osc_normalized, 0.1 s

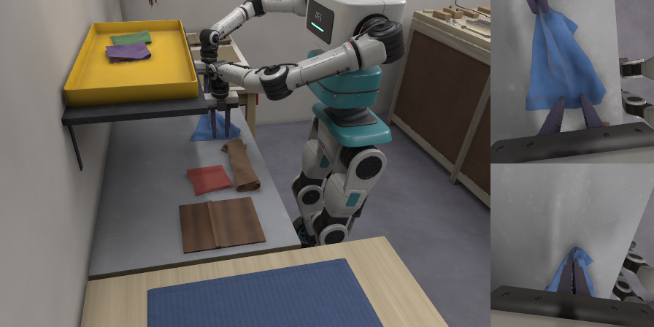R 471 -290 64, 9 17 -98, -100 2 -9, 3. L 449 -109 14, 0 -4 -100, -100 1 0, 38. Base. Camera 657 1172 756, -19 -80 -56, -97 22 1

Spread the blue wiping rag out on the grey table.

[0.000, 0.000, 0.000, 0.000, 0.000, 0.000, 0.91, 0.001, 0.001, 0.003, 0.005, -0.004, 0.000, 0.63, 0.000, 0.000, 0.000]
